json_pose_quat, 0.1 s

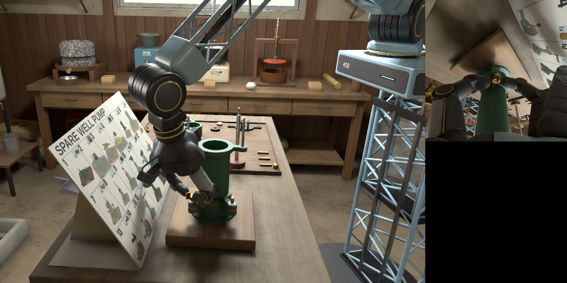R 749 304 979, -26 -20 -95, 58 -81 2, 20, tips 0 -22 157, 30 122 160, 0 21 160, -30 123 158. Base. Camera 859 985 1392, -21 -90 -37, -98 21 2
{"arm": {"position": [0.749, 0.304, 0.979], "rotation": [0.058, 0.940, 0.299, -0.155], "gripper": 0.020, "thumb": [0.000, -0.022, 0.157], "index": [0.030, 0.122, 0.160], "middle": [0.000, 0.021, 0.160], "ring": [-0.030, 0.123, 0.158]}, "base": [0.000, 0.000, 0.000]}

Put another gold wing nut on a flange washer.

{"arm": {"index": [0.030, 0.125, 0.157], "ring": [-0.030, 0.125, 0.157]}}
